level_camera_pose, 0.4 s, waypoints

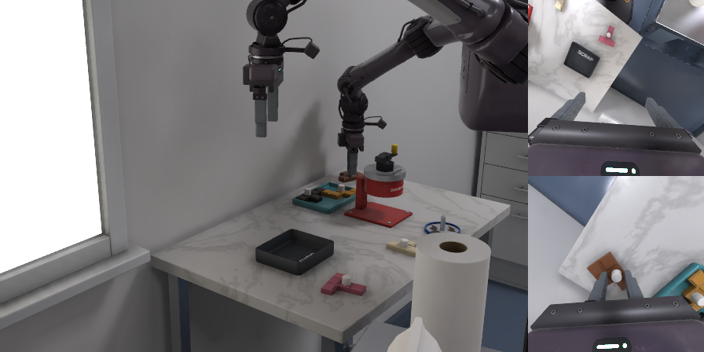R 269 710 2110, 0 100 0, 7 0 -100, 30. L 5 365 1375, 0 100 0, -19 0 -98, 110. Base. Camera 743, 0 33 94, 100 0 0
R567677777500600500507500400030 L501591594500600500481500402110 B500500500

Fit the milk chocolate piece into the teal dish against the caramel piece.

R567679777500600500507500400015
